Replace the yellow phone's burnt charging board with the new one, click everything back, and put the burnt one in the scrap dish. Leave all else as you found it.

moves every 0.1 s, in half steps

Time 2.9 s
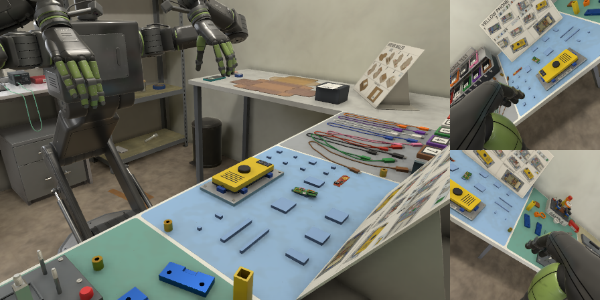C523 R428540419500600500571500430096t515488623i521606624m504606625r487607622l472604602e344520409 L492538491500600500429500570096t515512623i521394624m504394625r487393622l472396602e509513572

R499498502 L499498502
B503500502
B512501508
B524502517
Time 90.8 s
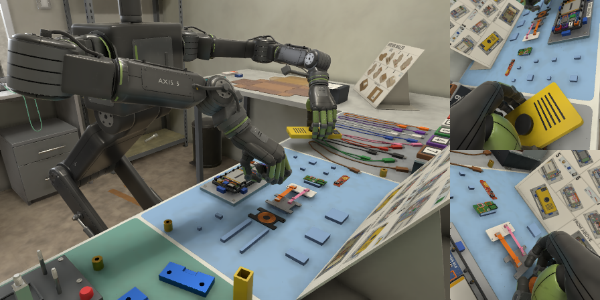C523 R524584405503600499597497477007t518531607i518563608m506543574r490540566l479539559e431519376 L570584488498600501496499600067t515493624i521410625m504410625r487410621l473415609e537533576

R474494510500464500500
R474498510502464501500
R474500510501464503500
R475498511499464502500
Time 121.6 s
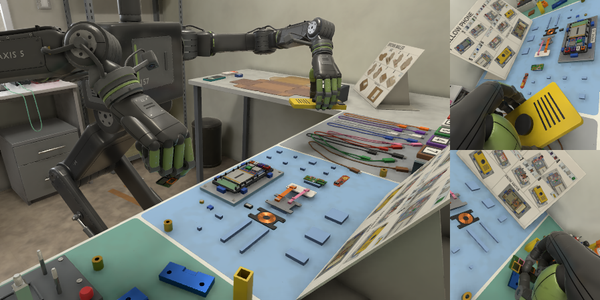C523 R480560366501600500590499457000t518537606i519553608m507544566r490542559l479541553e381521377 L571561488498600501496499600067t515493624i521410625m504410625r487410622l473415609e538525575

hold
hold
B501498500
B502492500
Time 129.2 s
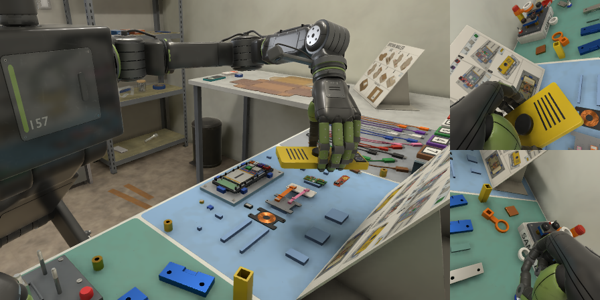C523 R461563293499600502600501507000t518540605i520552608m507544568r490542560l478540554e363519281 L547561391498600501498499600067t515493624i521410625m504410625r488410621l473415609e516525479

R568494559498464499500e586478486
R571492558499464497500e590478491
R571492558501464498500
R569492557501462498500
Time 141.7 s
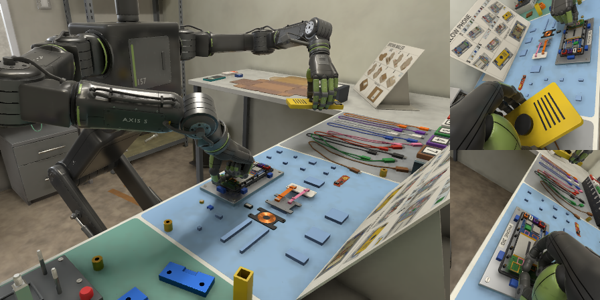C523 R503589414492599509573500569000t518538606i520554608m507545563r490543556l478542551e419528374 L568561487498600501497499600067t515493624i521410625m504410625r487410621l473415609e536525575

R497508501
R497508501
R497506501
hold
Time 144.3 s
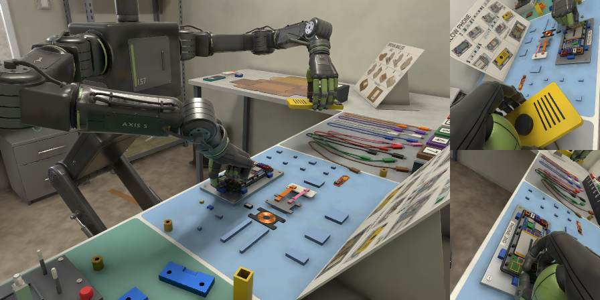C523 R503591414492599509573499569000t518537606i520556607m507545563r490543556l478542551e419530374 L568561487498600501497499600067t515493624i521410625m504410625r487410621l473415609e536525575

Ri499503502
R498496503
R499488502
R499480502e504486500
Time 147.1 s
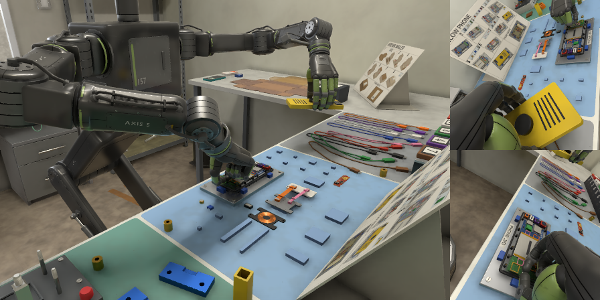C523 R503590414489599512572499570000t517538607i519554608m507544563r490542556l479541552e420529375 L568561487498600501497499600067t515493624i521410625m504410625r488410621l473415609e536525575

R497506501m500501499r500502499l500501499
R497504501
hold
hold
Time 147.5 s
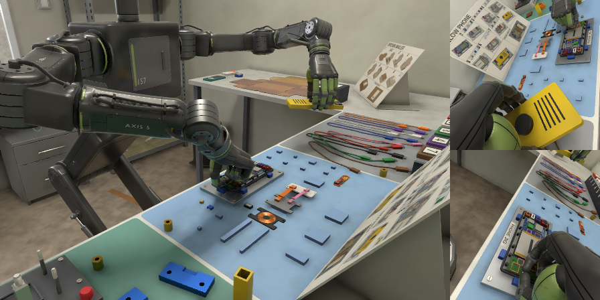C523 R503591414489599512572499570000t517538607i519554608m507545562r490543556l478542551e420530375 L568561487498600501497499600067t515493624i521410625m504410625r488409621l473415609e536525575

R497502501t501506497i501495497
R498504499t500502499i500498499
R497504498503500499500t500499500i500501500
R495504497504500497500t500497500i500503500
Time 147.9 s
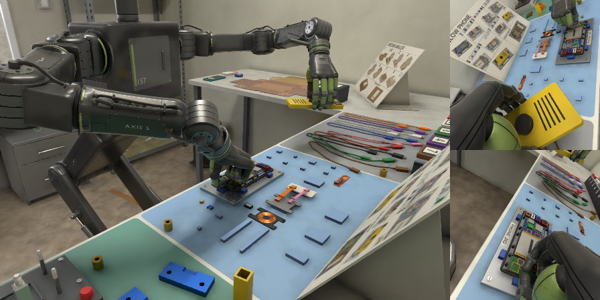C523 R503591414490599513572498570000t517538607i519554608m507545562r490543556l478542551e420530375 L568561487498600500497499600067t515493624i521410625m504410625r488409621l473415609e536525575

R495506497506500494500
R497506498506500494500t500499500
R497506498507500495500
R496504500505500496500
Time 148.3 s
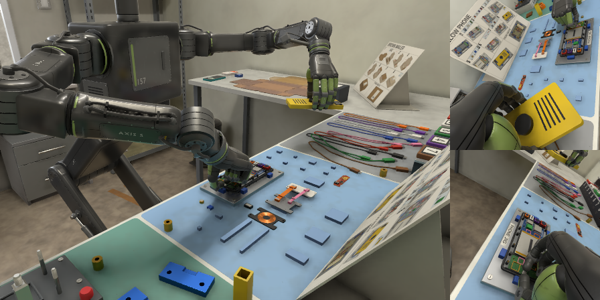C523 R502592414494598518571492569000t517536607i519556608m507545562r490543556l478542551e417532374 L568561487498600501497499600067t515493624i521410625m504410625r488409621l473415609e536525575

R497504501i499501501
R497504501500500500500i499501501
hold
hold
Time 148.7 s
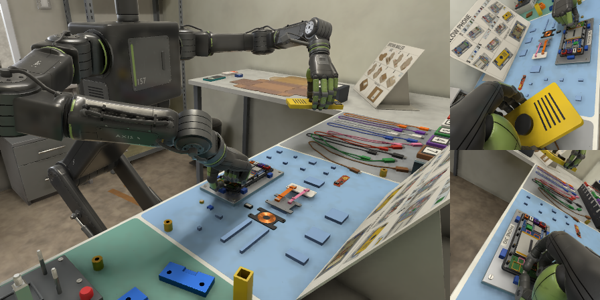C523 R502592414495598519571490569000t517536606i519556608m507545562r490543556l478542551e417533374 L568561487498600501497499600067t515493624i521410625m504410625r488409621l473415609e536525575

R500506500t500497500i499504501
Ri499505501
R501506503t500497501
Ri499506502
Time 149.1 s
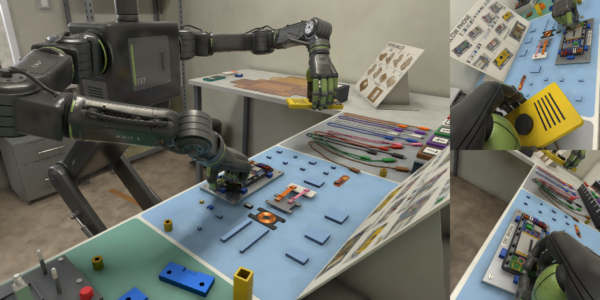C523 R502592414495598519572490569002t517534606i519557607m507545562r490543556l478542551e417533374 L568561487498600501497499600067t515493624i521410625m504410625r488409621l473415609e536525575

R501504503
R501502503i499506503
hold
Rt500498501i499507503
Ri499507504
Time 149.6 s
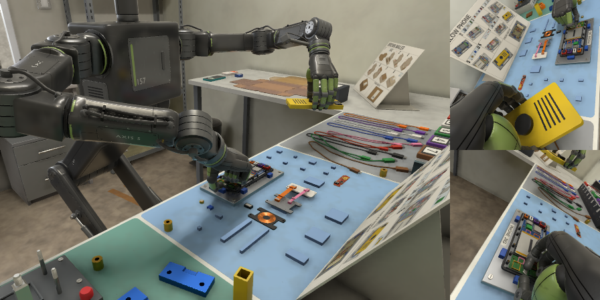C523 R502592414495598519572490569002t518534606i519557607m507545562r490543556l478542551e417533374 L568561487498600501497499600067t515493624i521410625m504410625r488409621l473415609e536525575

hold
Ri498508504
R502500505 Lt506439476r500510500
R502498505i498508504
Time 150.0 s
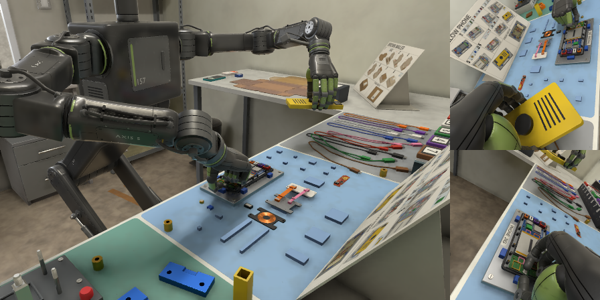C523 R502592414495598519572490569003t517533606i518558607m507545562r490543556l478542551e417533374 L568561487498600501497499600067t515493624i521410625m504410625r488409621l473415609e536525575

R502492505497500498500
R502484505493500496500i498509504
R502478508486500492500t500501500
R501478507479500488500i500503500m500499502r500499502l500499501
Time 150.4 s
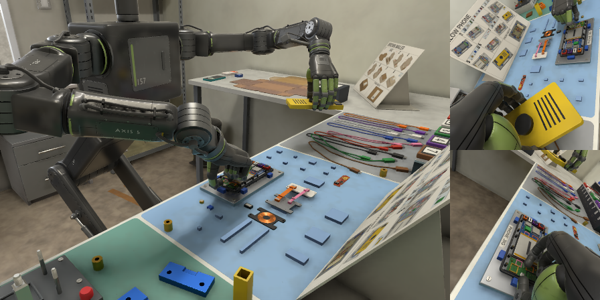C523 R503590414498599514571492570008t517533607i517565611m507545562r490543556l478542551e416531374 L568561487498600501497499600067t515493624i521410625m504410625r488410621l473415609e536525575

R495484504483500490500i501496497m500499507r500498504l500499504e492480498
R495488502489500491500i501495497m500498507r500496505l501498506e492480498
Ri501496498m500499507r500498506e500488500
Rm500500505r500500504l500500502
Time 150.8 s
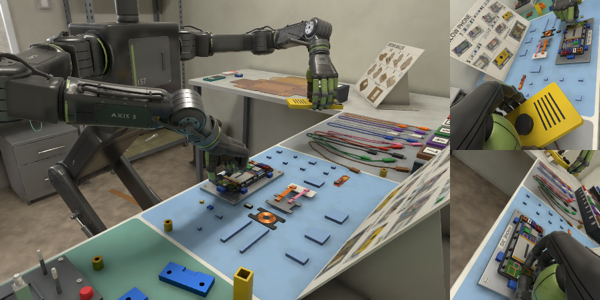C523 R503587414504600504571494570004t517534607i518562608m507543569r490540560l478540555e414527374 L568561487498600501497499600067t515493624i521410625m504410625r488410621l473415609e536525575

Rm500500502r500501503l500500502
Rm500500502r500500502
R499496502t500499500i500501500r500500502l500500502
R497488501r500500502
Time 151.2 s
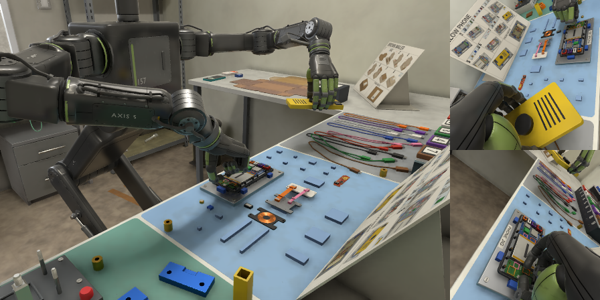C523 R503587414504600504571494570003t517534607i518561608m507543573r490540565l478540558e414527374 L568561487498600501497499600067t515493624i521410625m504410625r488410621l473415609e536525575

R493480496497498501500
R476482477496496503500
R460490457495492504500l501499501
R449512448495490504500
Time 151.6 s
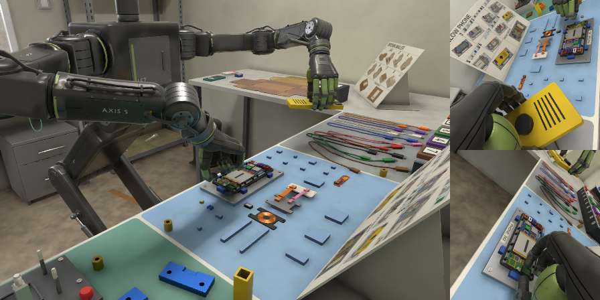C523 R498584409502600502569497573004t517533607i518561608m507543574r490540566l478539559e410526373 L568561487498600501497499600067t515493624i521410625m504410625r488410621l473415609e536525575

R452532450495492504500
R469536469
R488530489499498502500
R497518501
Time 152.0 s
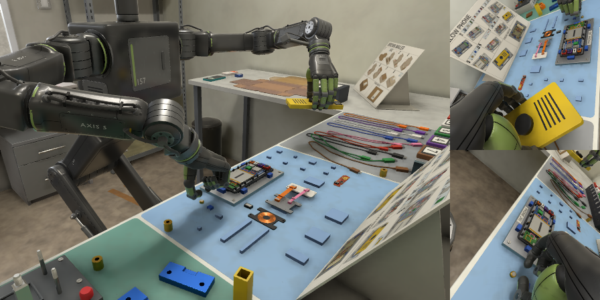C523 R491591402500600500566500575004t517533607i518561608m507543574r490540566l479539560e405529373 L568561487498600501497499600067t515493624i521410625m504410625r488410621l473415609e536525575

hold
hold
hold
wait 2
R502496501
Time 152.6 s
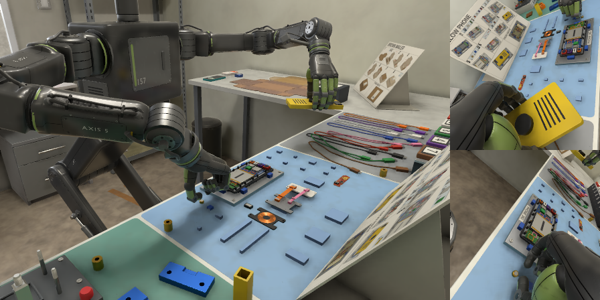C523 R491592402500600500566500575004t517533607i518561608m507543574r490540566l479539560e405529373 L568561487498600501497499600067t515493624i521410625m504410625r488410621l473415609e536525575

hold
hold
hold
R492506507
R489514512501500498500
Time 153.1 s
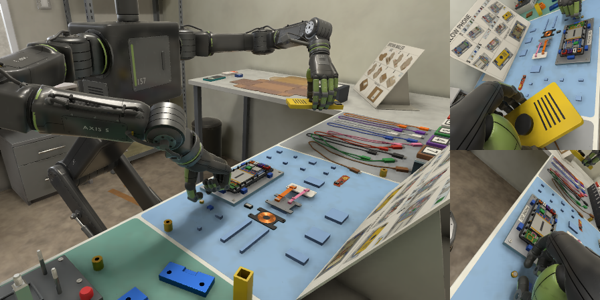C523 R491593403500600500566500575004t517533607i518561608m507543574r490540566l479539560e405529373 L568561487498600501497499600067t515493624i521410625m504410625r488410621l473415609e536525575

R491518509
R496514503
R498508499
hold
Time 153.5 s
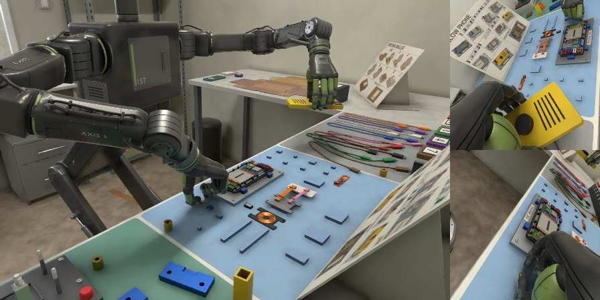C523 R490595404501600501566499575004t517533607i519561608m507543574r490540566l479539560e404530373 L568561487498600501497499600067t515493624i521410625m504410625r488410621l473415609e536525575

Ri499500500
hold
Rt500505499i500496500
hold
Ri500496501
R499498502i500495500
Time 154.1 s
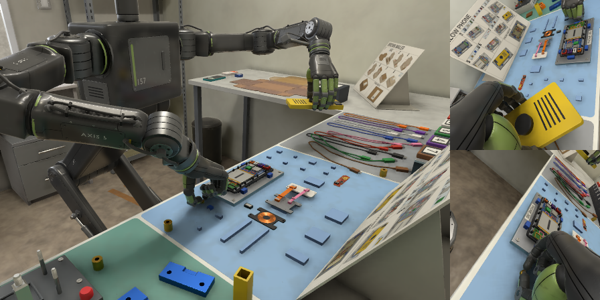C523 R490596404500600501566499575000t517537606i518557608m507543574r490540566l479539560e404531373 L568561487498600501497499600067t515493624i521410625m504410625r488410621l473415609e536525575

Rt500498499i500499499
Rt501500498i501497497m500500498r500500498l500501498
Rt501502498m500500497r500500497l501500497
Rt500503499i500497499m500500497l501500497
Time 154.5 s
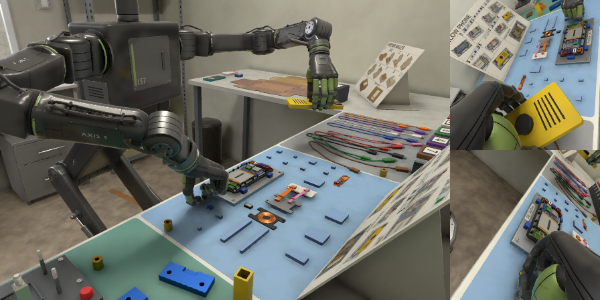C523 R490596404500600500566499575000t518535606i519556607m507543572r490540564l479539558e404530373 L568561487498600501497499600067t515493624i521410625m504410625r488410621l473415609e536525575

Rm500500497r500500497l500500497
R499492502m500500497r500500497 Lm501521497r500510500
R499484502t500504499m500500497l500500498
R499470502i501496498m500500497r500500497l500501498
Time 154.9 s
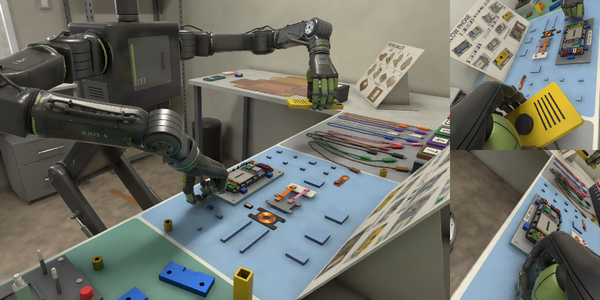C523 R491595404500600500566499575000t517536606i519556608m507543568r491540561l479539555e404530373 L568561487498600501497499600067t515493624i521410625m504410625r488410621l473415609e536525575

R503458506
R519450527m500501498r499501498l500501498e522476498
R534450549
R542474560
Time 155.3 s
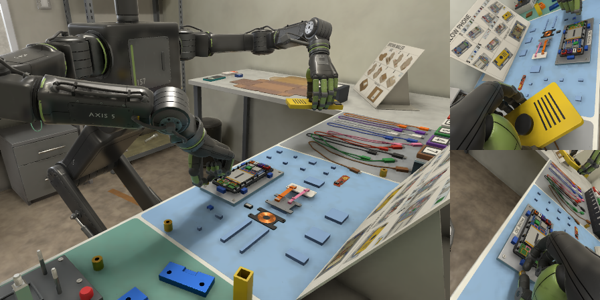C523 R494585409500600500566500575000t517536607i519556608m507544565r490541558l479541553e408526373 L568561487498600501497499600067t515493624i521410625m504410625r488410621l473415609e536525575

R540502559t501504498m500501499r500501499l500501499
R526520540
R509522517
R498514503
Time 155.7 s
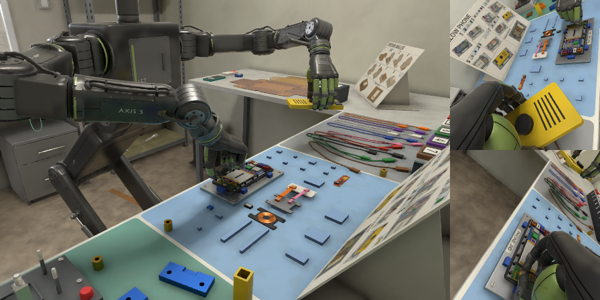C523 R501588418500600500566500575000t518536607i519556608m507545565r490542558l478542552e416527374 L568561487498600501497499600067t515493624i521410625m504410625r488410621l473415609e536525575

hold
hold
hold
R501504498
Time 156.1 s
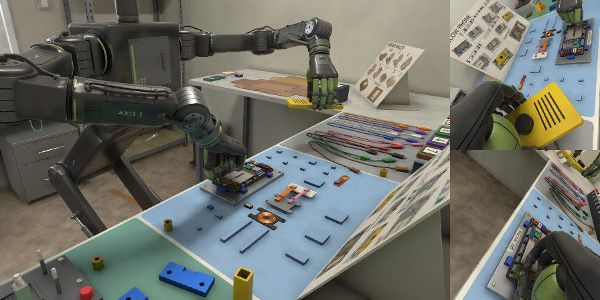C523 R501589418500600500566500575000t518536607i519556608m507545565r490542558l478542552e416527374 L568561487498600501497499600067t515493624i521410625m504410625r488410621l473415609e536525575

R502508497
R501510498
R497508501499500502500
R497504501
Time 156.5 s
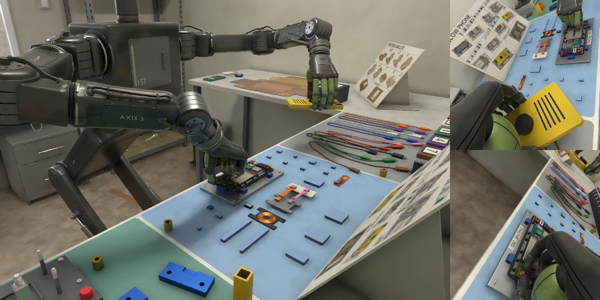C523 R501591417500600500566500575000t518536606i519556608m507545565r490542558l478542552e417528374 L568561487498600501497499600067t515493624i521410625m504410625r488410621l473415609e536525575

R499500502500500500500
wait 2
Rt500503498i500498499
Rt500501500i500499500
Rt500499500i500501500
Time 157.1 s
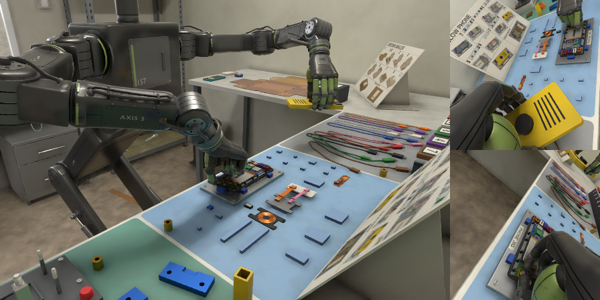C523 R501591417500600500566500575000t518535606i519555608m507545565r490542558l478542552e417528374 L568561487498600501497499600067t515493624i521410625m504410625r488410621l473415609e536525575

R498498499t500497500i500503500
hold
Rt500499500
hold
Ri500501500
hold
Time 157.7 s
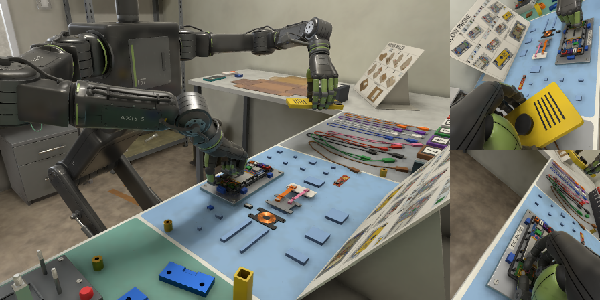C523 R501591417500600500566500575003t518534606i519558607m507545565r490542558l478542552e417528374 L568561487498600501497499600067t515493624i521410625m504410625r488410621l473415609e536525575

R497490501
R497482501
R499476502i499502500m500499503r500500502l500499502
R499476502m500499505r500498503l501498503
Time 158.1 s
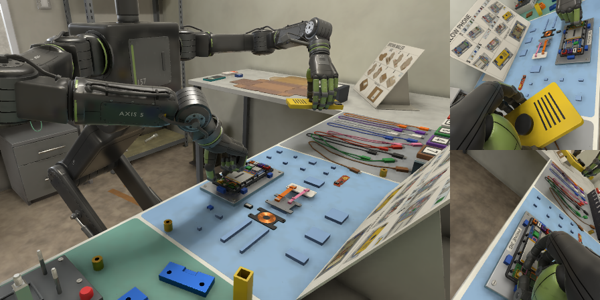C523 R501588417500600500566500575003t518534606i519559607m507545565r490542558l478541552e416527374 L568561487498600501497499600067t515493624i521410625m504410625r488410621l473415609e536525575

R497482501m500500506r500499506l501497504
Rm499500506l501498503
Rm499499504r500500504l500499503
R500498500m500499503
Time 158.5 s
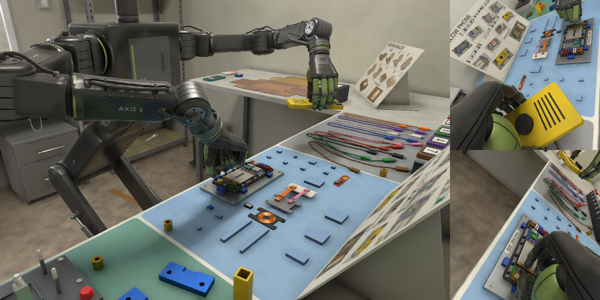C523 R501586417500600500566500575004t518533606i518561607m506544573r490540564l479538557e416527374 L568561487498600501497499600067t515493624i521410625m504410625r488410621l473415609e536525575

Rr500500502l500500502
R500490500
R502484497
R515486481500498500500l500501501e513490501
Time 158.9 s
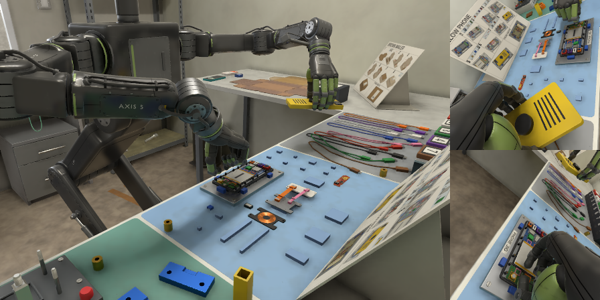C523 R502584416500600500566500575003t518533606i518561607m507543574r490540566l479538559e416526374 L568561487498600501497499600067t515493624i521410625m504410625r488410621l473415609e536525575

R532492463500496500500
R547498444500496500500
R555506435500496500500
R550522443500496500500
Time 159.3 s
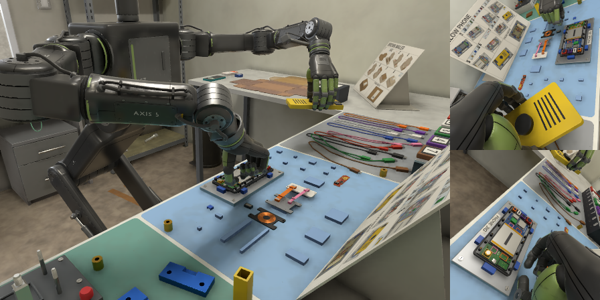C523 R512585404500600501563500577003t518533606i518561607m507543574r490540566l478539560e424527375 L568561487498600501497499600067t515493624i521410625m504410625r488410621l473415609e536525575

R538536457498496499500
R521534475
R505526491
R497512501
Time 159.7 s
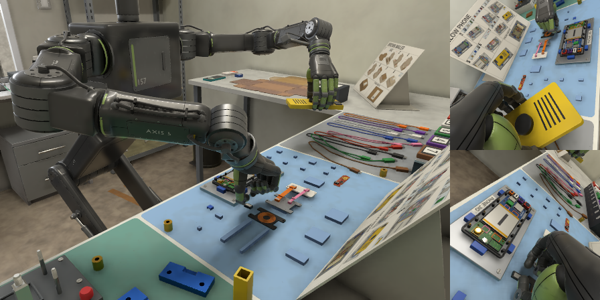C523 R516592400500600500562500578003t518533606i518561607m507543574r490540566l478539560e430532377 L568561487498600501497499600067t515493624i521410625m504410625r488410621l473415609e536525575

R497502501
hold
hold
R499502502501494498500
R499504502501488498500
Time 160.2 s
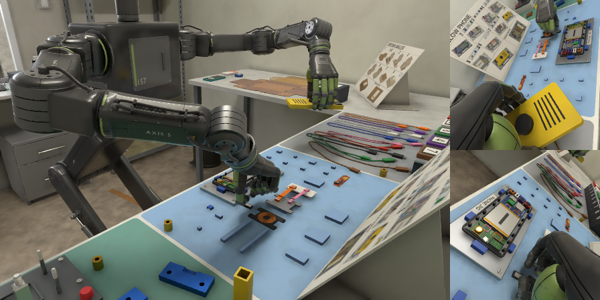C523 R516592400500600500561500579003t518533606i518561607m507543574r490540566l478539560e430532377 L568561487498600501497499600067t515493624i521410625m504410625r488410621l473415609e536525575

R497508501502486501500e515502506
R497512501500488500500
R499514502500492500500
R497514501
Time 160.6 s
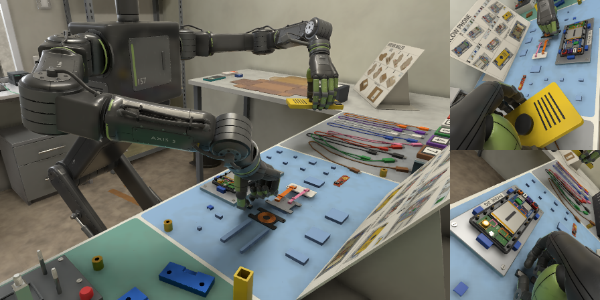C523 R516595400500600501554499584003t518533606i518561607m507543574r490540566l478539560e432533378 L568561487498600501497499600067t515493624i521410625m504410625r488410621l473415609e536525575

hold
hold
hold
Rt500504500i501496500
hold
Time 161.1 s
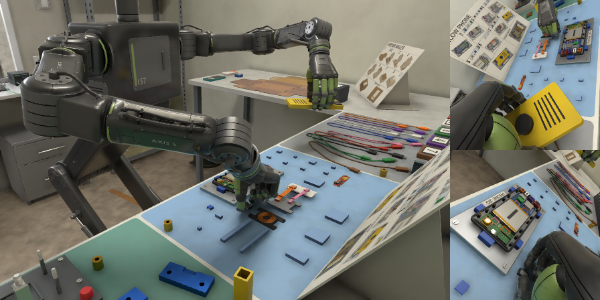C523 R516596400500600501554499584002t518534606i518560607m507543574r490540566l478539560e432534378 L568561487498600501497499600067t515493624i521410625m504410625r488410621l473415609e536525575

Ri501496500
Rt500499500i500496500
Rt500499499i500499499
Rt500502498i500497498m500500498r500500498l501500498
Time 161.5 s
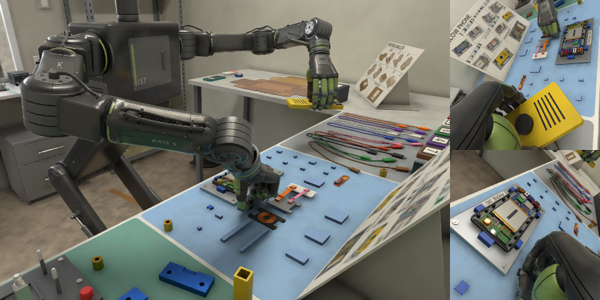C523 R516596400500600501554499584000t518535607i519556608m507543574r490540566l478539560e432534378 L568561487498600501497499600067t515493624i521410625m504410625r488410621l473415609e536525575

Rt501506496i501496497m500500497r500500497
Rt501505497m500500497r500500497l501500497
Rt501507497i501495498m500500497r500500497
R499492502m500500497r500500497l501500498
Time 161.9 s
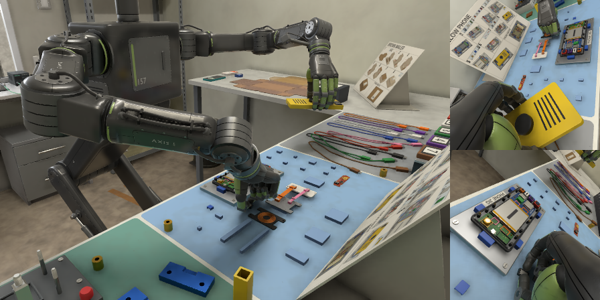C523 R516596400500600501554499584000t518535606i519557607m507543570r490540562l479539556e432534378 L568561487498600501497499600067t515493624i521410625m504410625r488410621l473415609e536525575

R499484502m500500497r500500497l500500498
R497472501m500500497r500500497l500500498
R493460505500502500500
R480450523500508500500t500506497m500500497r500501497l500501498
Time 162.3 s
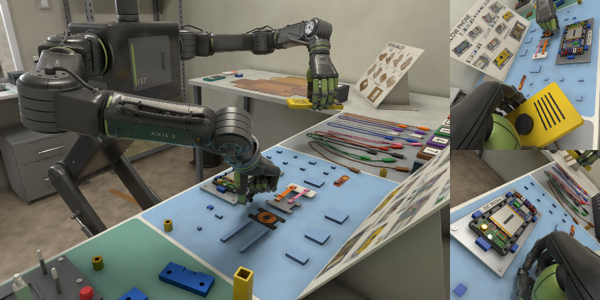C523 R516591400500600501554499584000t518536606i519557608m507543567r490540559l479539554e431532378 L568561487498600501497499600067t515493624i521410625m504410625r488410621l473415609e536525575

R468448541500514500500
R457472552500518500500e453474485
R456502553500520500500i501494496m500501498r499501499l500501499e460484489
R471520536
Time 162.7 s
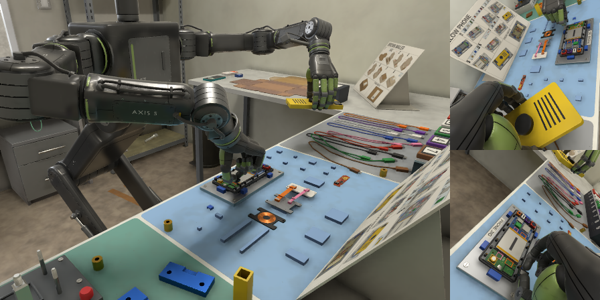C523 R508585410500600500564500577000t517536606i519557608m507544564r490541557l479541552e422527375 L568561487498600501497499600067t515493624i521410625m504410625r488410621l473415609e536525575

R488522514
R497514501500502500500i501494497m500501499r500501499l500501499
hold
hold
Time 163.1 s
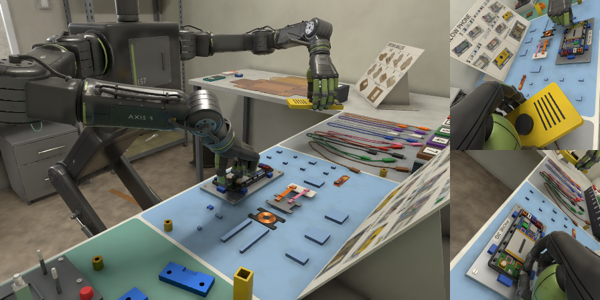C523 R507589412500600500566500575000t517536606i519557608m507545563r490542556l478542551e421528375 L568561487498600501497499600067t515493624i521410625m504410625r488410621l473415609e536525575

hold
R499500502502504501500
R500502500503508504500
R498506499
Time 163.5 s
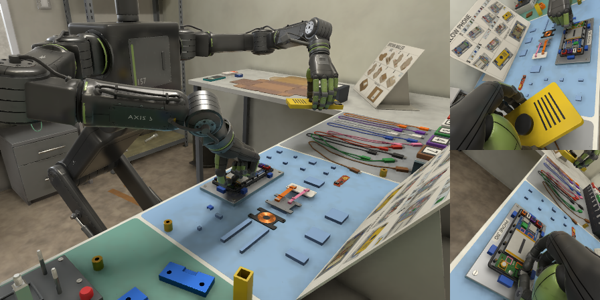C523 R507589412499600501568500573000t517536606i519557608m507545562r490542556l478542551e421528375 L568561487498600501497499600067t515493624i521410625m504410625r488410621l473415609e536525575

R498506499502504501500
R497506501
R497506501
hold
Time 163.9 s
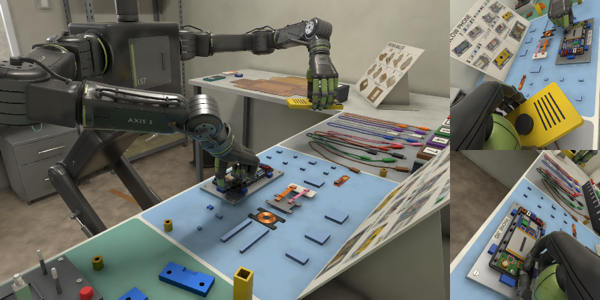C523 R507591412498600502569500572000t517536606i519557608m507545562r490542556l478542551e421529375 L568561487498600501497499600067t515493624i521410625m504410625r488410621l473415609e536525575

hold
Rt501505497i500495497r500501500
Rt501502499i500498499
Rt500499500i500501500r500499500
